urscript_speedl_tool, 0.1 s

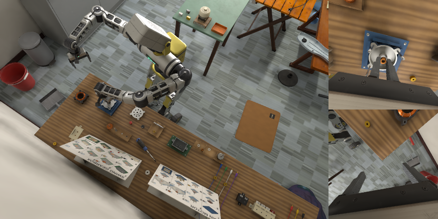R -561 1232 847, 0 100 0, -87 0 -49, 105. L -374 1333 590, 0 100 0, -85 0 52, 17. Base. Camera 1394, 3 93 37, 100 -3 0

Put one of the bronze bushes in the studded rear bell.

speedl(in_tool([0.000, 0.000, 0.000, 0.00, 0.00, 0.00]), a=5) # right
rq_move(13) # right
speedl(in_tool([-0.006, -0.003, 0.032, 0.00, 0.00, 0.00]), a=5) # left
rq_move(255) # left
set_base([0.000, 0.000, 0.00])
